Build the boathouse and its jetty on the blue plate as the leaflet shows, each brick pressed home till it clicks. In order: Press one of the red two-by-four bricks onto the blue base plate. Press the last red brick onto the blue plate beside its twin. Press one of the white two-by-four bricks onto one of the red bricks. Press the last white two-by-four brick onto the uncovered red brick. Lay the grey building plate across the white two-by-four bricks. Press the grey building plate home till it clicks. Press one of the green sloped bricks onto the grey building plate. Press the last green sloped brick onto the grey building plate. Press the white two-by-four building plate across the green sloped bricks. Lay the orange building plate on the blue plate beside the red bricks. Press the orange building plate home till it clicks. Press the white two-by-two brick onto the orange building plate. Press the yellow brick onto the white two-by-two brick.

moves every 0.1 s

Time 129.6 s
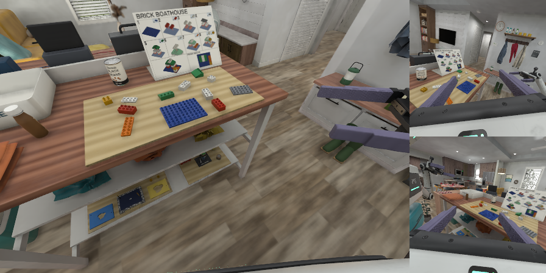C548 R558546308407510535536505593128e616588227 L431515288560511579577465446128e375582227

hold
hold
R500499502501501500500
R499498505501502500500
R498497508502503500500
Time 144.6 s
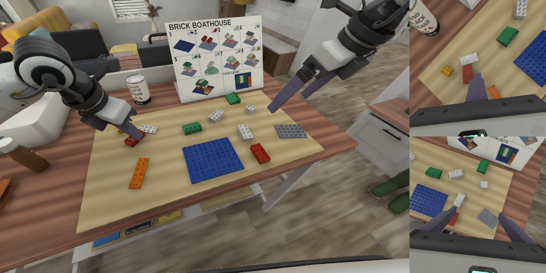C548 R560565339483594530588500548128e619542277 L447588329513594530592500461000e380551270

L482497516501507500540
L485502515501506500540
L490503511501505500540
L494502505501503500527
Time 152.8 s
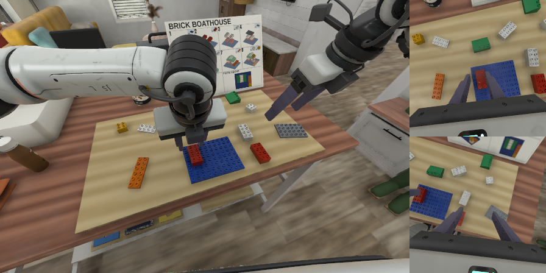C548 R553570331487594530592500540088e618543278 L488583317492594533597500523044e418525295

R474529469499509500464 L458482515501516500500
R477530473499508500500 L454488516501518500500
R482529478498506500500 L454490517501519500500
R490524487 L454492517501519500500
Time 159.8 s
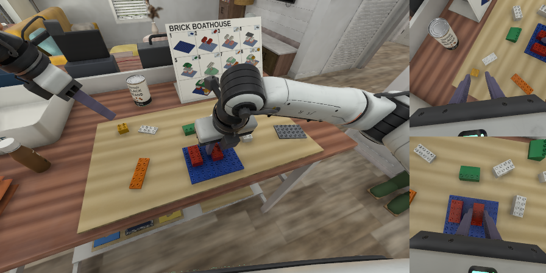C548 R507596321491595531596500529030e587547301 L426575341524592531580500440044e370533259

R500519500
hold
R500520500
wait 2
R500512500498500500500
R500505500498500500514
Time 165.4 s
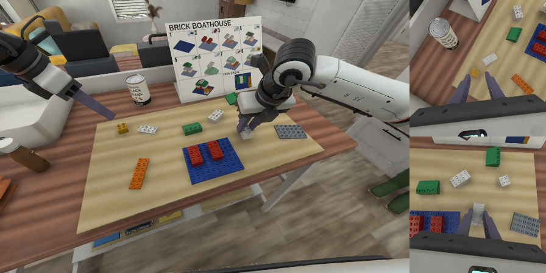C548 R534592339494594534598500517030e605545290 L425575341524592531580500440044e370533259

R473475480500496499500e483486514
R464482474500495499500
R460489471500495500500
R461493471499496501500
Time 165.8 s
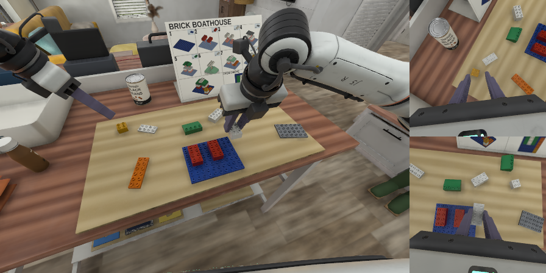C548 R519581328492594534597499524030e595539297 L426574341524592531580500440044e371533259

R467503475499496500500
R475513482500497500500
R485517490500498501500
R495515496
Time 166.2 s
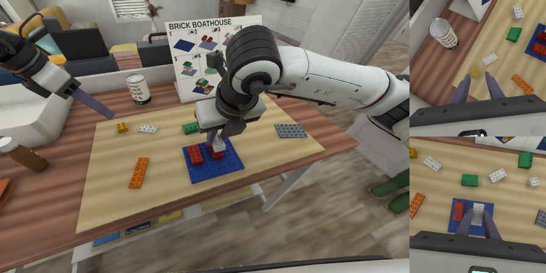C548 R508584320491594533596499528030e586540301 L426574341524592531580500440044e371533259

R500509499
hold
hold
hold
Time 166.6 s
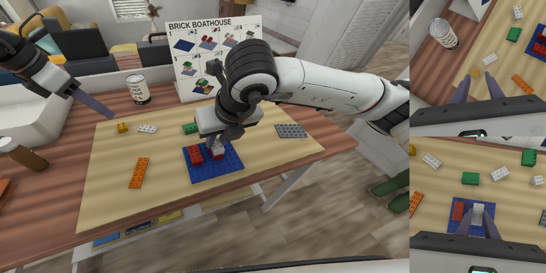C548 R507587320490594533596500529030e587542301 L426574341524592531580500440044e370533259

R500502501
R500504501
R500505500
R500504500
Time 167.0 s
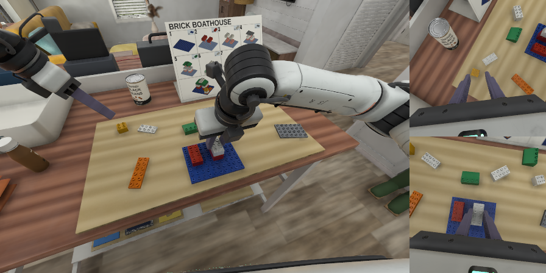C548 R507588320490594533596500529030e587542301 L426574341524592531580500440044e370533259

R501503500
hold
hold
R500505500499500499500
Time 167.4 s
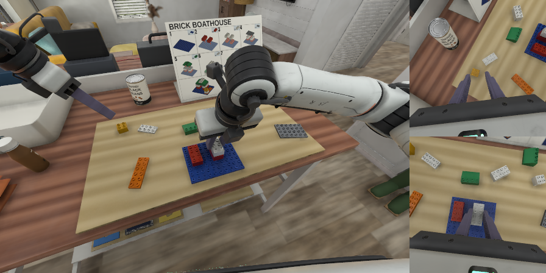C548 R507589320490594533596500529030e587543300 L426574341524592531580500440044e370533259

R500509500
R501512500499500499500
R501515500498500499500
R501515500
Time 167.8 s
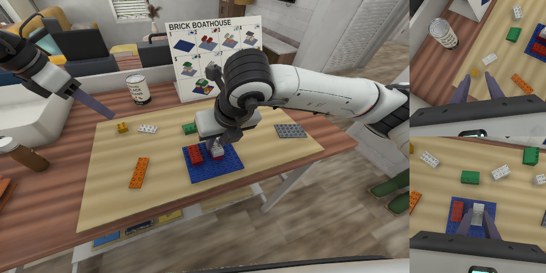C548 R507590321490594533596500528030e587543301 L426574341524592531580500440044e370533260

R501517500
R501519500
R501520500497500499500
hold
hold
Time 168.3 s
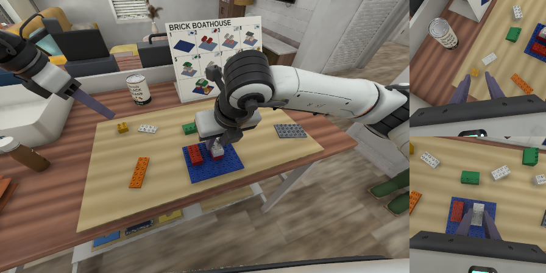C548 R507590321490594534596500528030e587544301 L426574341524592531580500440044e370533260

R501512500497500499500
R501505500498500499514
R501502500
R500501500
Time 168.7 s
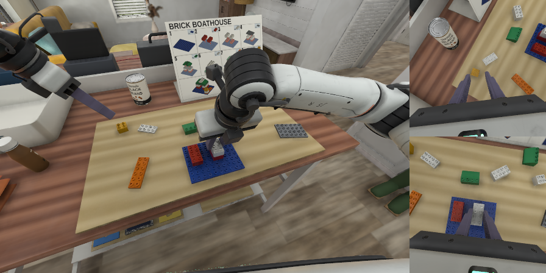C548 R507589320490594533596500528030e587543300 L425574341524592531580500440044e371533259

R500501500499500500500
hold
R501500500
hold
hold
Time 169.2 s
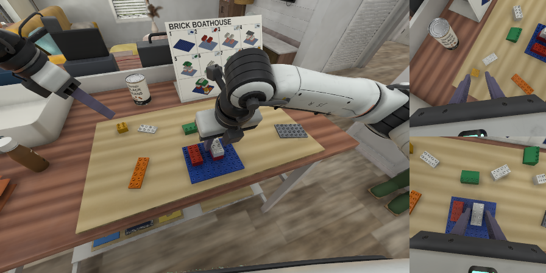C548 R507589320490594533596500528044e587543300 L426574341524592531580500440044e370533259

hold
R500491500 L508501502500500500508
R501481501 L517501505
R510473504500501500500e508476498 L528501508
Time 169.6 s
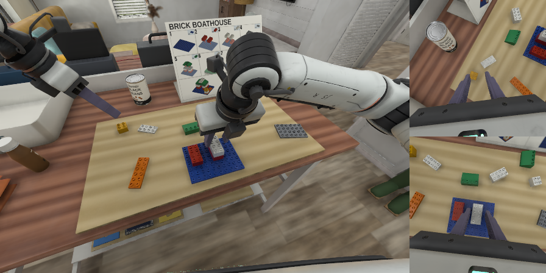C548 R508584320490594533596500528044e587541301 L431574342524592531580500440051e372533261

R522469508500503500500e519470493 L538501510e507497512
R536475514500505500500e530480486 L546500512e521496529
R546485517500506500500 L549500514
R551491520500506500500 L550502514
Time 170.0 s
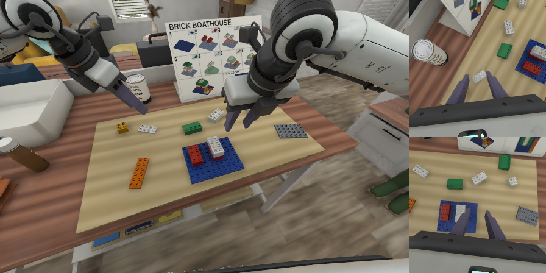C548 R525575326492594534598500521044e599533295 L450575347524592531580500440052e381531273

R551494519500506500500 L549503514
R551495519500506499500 L549503513
R552497520500507499500 L550504513
R552500520500507500500 L550506514
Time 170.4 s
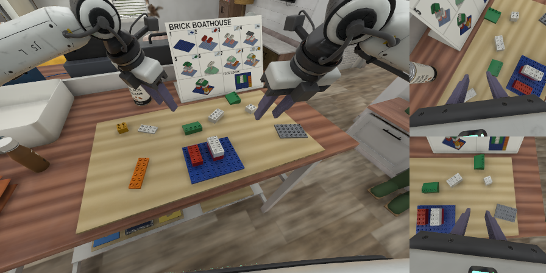C548 R547573335496594534599500512044e613534284 L472576353524592531580499440052e396530286

R551502520500507500500 L549507514
R548502518500506499500 L548508513
R542502516500505499500 L548508513501500500500
R532502512501504499500 L549509514
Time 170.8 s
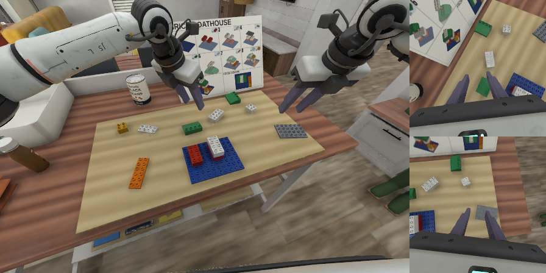C548 R567574342499594534600500503044e621536274 L494580358523592531580500440052e414530295

R521501508501503500500 L548510513
R510500504500502500500 L542511511
L534512510
L520514507
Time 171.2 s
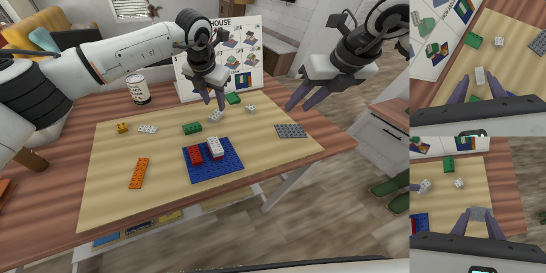C548 R571574343499594534600500501044e623536272 L509584362523592531580500440052e433532298

R500500500 L508515503
L501510501
hold
hold
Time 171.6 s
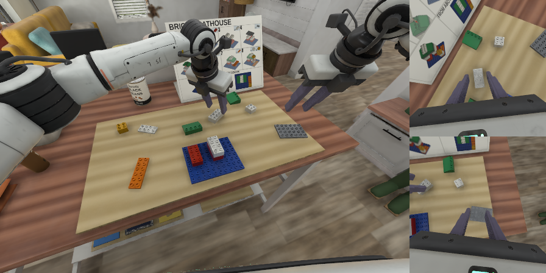C548 R571574343500594534600500501044e623536272 L512588363523592531580500440052e435534299

L500504499
L500509499
L500513499
L500514499
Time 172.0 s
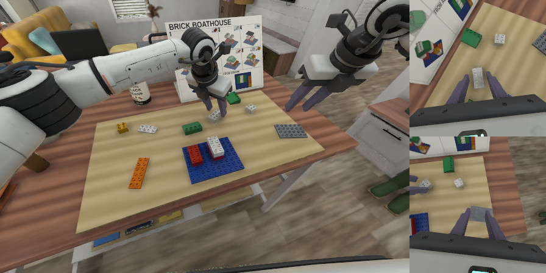C548 R571574343500594534600500501044e623536272 L512592362524592531580500440052e435536299

L500512500
L500509500
L500506500
hold
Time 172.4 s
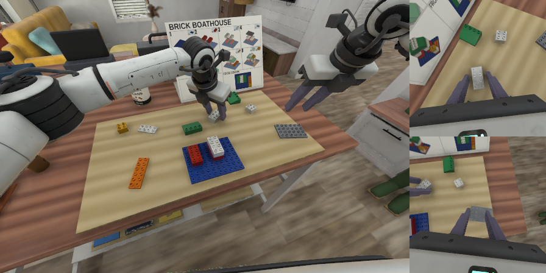C548 R571574343500594534600500501044e623536272 L512596362524592531580500440052e434538299

L500500500
L500500500500500500460
L500500500500500500460
L500500500500500500460
hold
L500500500500500500460
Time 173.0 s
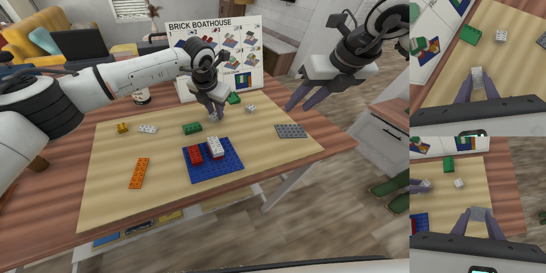C548 R571574343500594534600500501044e623536272 L512596362524592531580500440031e434538299

L500500500500500500469
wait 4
L500491500
L499481498500499500500
L496474490500494500500
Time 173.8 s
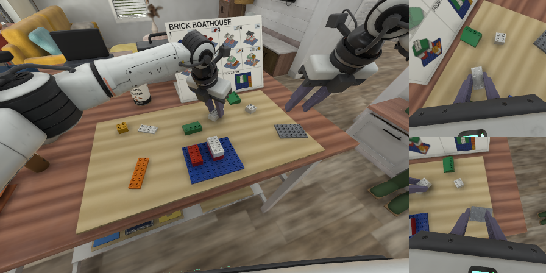C548 R571574343500594534600500501044e623536272 L512592362523592531580500440030e434536299

L492472481500489500500
L489478473500485500500
L487487469499482501500
L487492468499481501500
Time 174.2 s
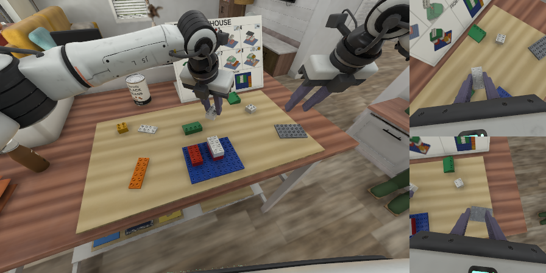C548 R571574343500594534600500501044e623536272 L507583352516592536591500459030e428530298

L487494467499481500500
L486495467499481500500
L486496466499481500500e496490498
L486497467499481501500e498489498
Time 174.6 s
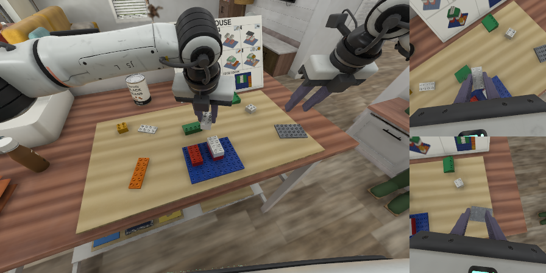C548 R571574343500594534600500501044e623536272 L502580339507592539598500483030e424526297

L486498466499481501500
L486499466499481500500
L487500467500481500500
L488507470499483501500e504495500
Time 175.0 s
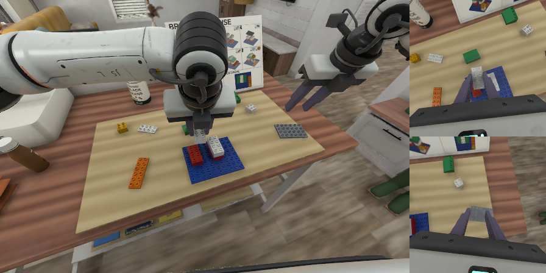C548 R571574343500594534600500501044e623536272 L495579323495592539599499515030e423523296

L491514475499486501500e504489499
L495517485499491500500e503495500
L498517494e501504501
L499511499
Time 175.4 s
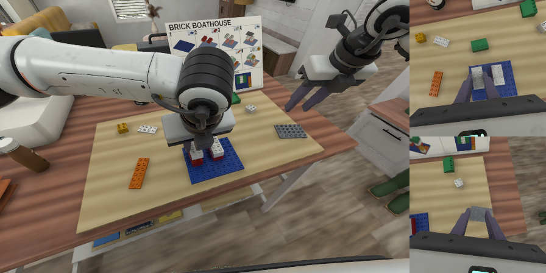C548 R571574343500594534600500501044e623536272 L492586316489592537596500528030e425522296

L500504500500500500500
hold
hold
L500501501
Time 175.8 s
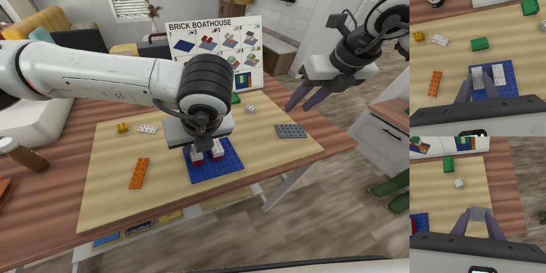C548 R571574343500594534600500501044e623536272 L492587316489592537596500528030e425522296

L500503501
L500505500
L500505500
L500503500
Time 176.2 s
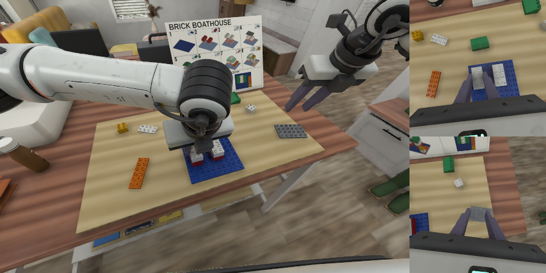C548 R571574343500594534600500501044e623536272 L492589316489592537596500528030e425523296

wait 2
L500505500
L500509500499500500500
L500512500498500500500
L500514500
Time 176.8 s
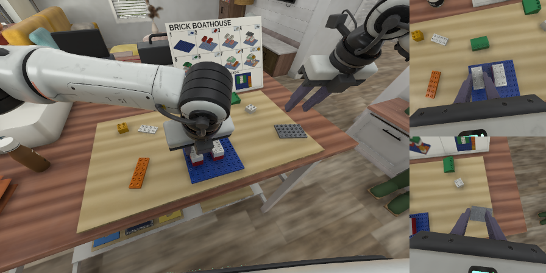C548 R571574343500594534600500501044e623536272 L492589316489592538596500529030e425523297

R500501502 L500516500
L500516500498500500500
L500517500497500500500
L500518500
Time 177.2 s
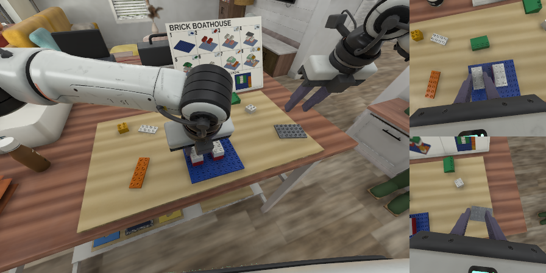C548 R571574344500594534600500501044e623536273 L492590317488592538596500529030e425524297

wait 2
L500511500498500500500
L500505500499500500514
L500502500
L500501500
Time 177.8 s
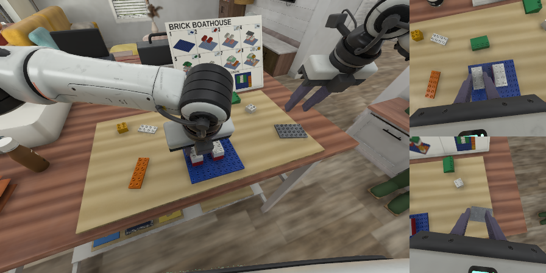C548 R571574343500594534600500501044e623536272 L492589316488592538596500529031e425523297

L500500500
hold
hold
hold
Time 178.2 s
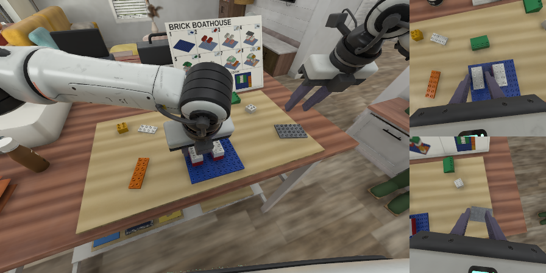C548 R571574343500594534600500501044e623536272 L492590316488592537596501529044e425523297

hold
hold
R502506500500500500540 L500492500
R504512500500500500540 L498483501
R507518500500500500540 L491474503
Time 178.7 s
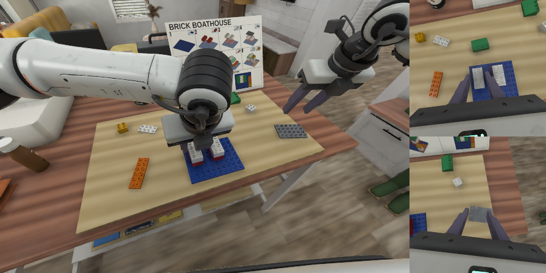C548 R572576343500594534600500501054e623537271 L491586316488592537596501528044e424522296

R508522501500500500540 L482470506
R508523501500500500540 L469476510500499499500
R507522501 L457485515
R505518500 L452491517499499500500
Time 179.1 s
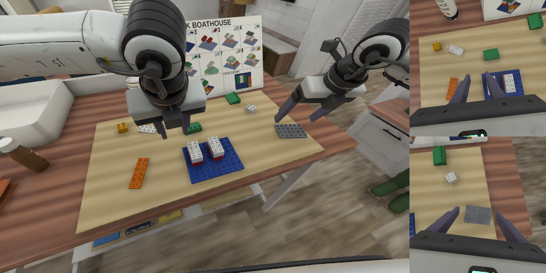C548 R576587344500594534600500501116e626540267 L476575321489592537596500529044e411518292

R504513500 L452493517499498500500
L452494516
R501502500 L451496516
L451498517499499500500
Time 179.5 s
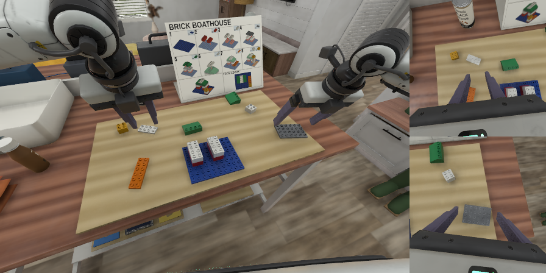C548 R576589344500594534600500501116e626540266 L455573329489593536595499531044e394520283

L451499517499498500500e472504477
Re501496499 L451501517e475503477
L452501516500498500500
L455502515
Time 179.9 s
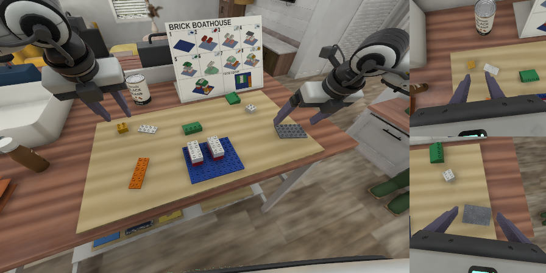C548 R576589344500594534600500501116e626539266 L434573337488593534594499534044e382523273

L460503514500499501500
L471502510500499501500
L481501506
L491500503
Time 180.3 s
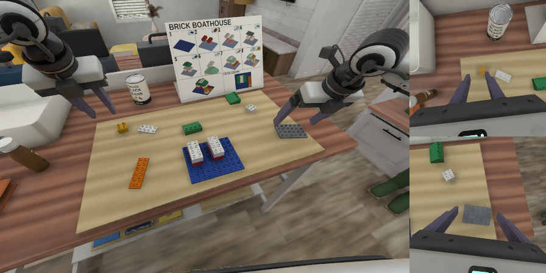C548 R576589344500594534600500501116e626539266 L423574341488593534594500534044e377525268

hold
L500500501
hold
R500501500
R500505500
R500509499
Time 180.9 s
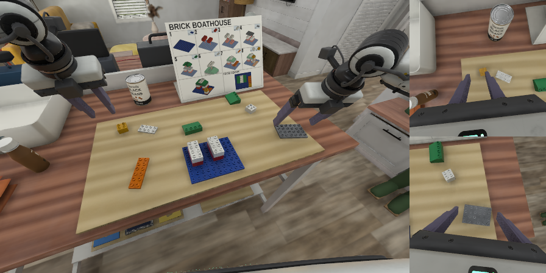C548 R576590344500594534600500501116e626540266 L422574341487593534594500534044e377525268

R500512499
R500514500
R500513500
R500510500
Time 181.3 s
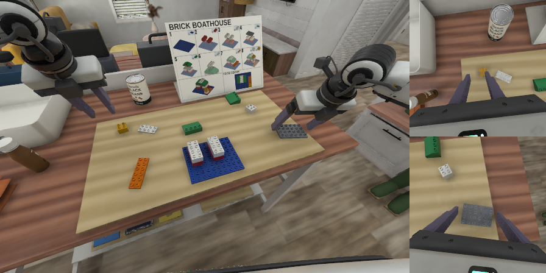C548 R576595343500594534600500501116e627541265 L422574341487593534594500534044e377525268

R500505500
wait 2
R500500500500500500460
R500500500500500500460
R500500500500500500460
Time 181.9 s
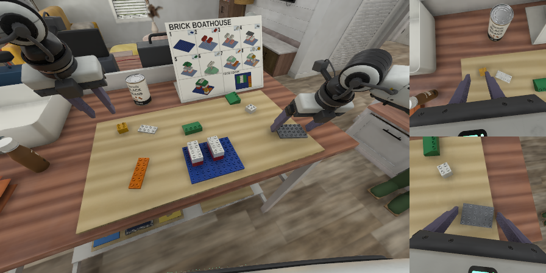C548 R576597344500594534600500501116e627541265 L422574341487593534594500534044e377525268

hold
R500500500500500500460
R500500500500500500490
R500500500500500500490
R500500500500500500490
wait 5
R500492500
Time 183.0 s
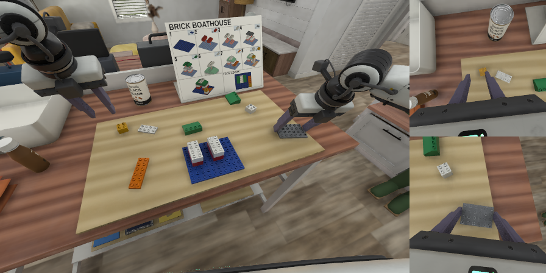C548 R576597344500594534600500501094e627541265 L422574341487593534594500534044e377525268

R498483499
R489474496500499500500
R478471493500498500500
R465477488500496500500
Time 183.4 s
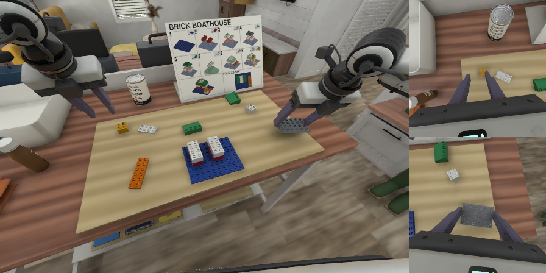C548 R572587342499594534600500502094e625539268 L422574341487593534594500534044e377525268

R456484485500495500500
R452488484500495500500
R451489484500495500500
R451490484500495500500e476493528
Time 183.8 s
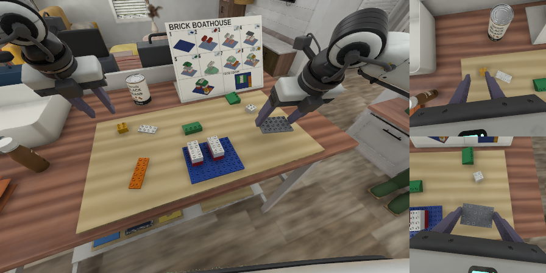C548 R554582336497594535600500509094e618538279 L422574341487593534594500534044e377525268

R451492483499495500500
R451493483499495500500
R451494483500494501500
R450495484500494501500
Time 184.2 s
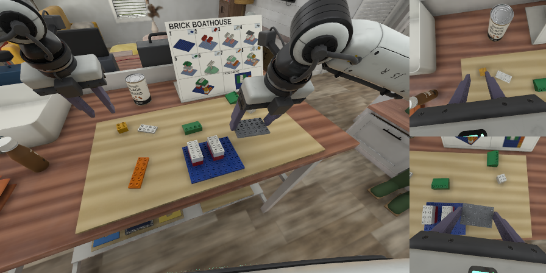C548 R530578328494594534598499518094e604535291 L422574341487593534594500534044e377525268

R450496484500495500500
R450497483500495500500
R452499484500495501500
R459505486500495501500
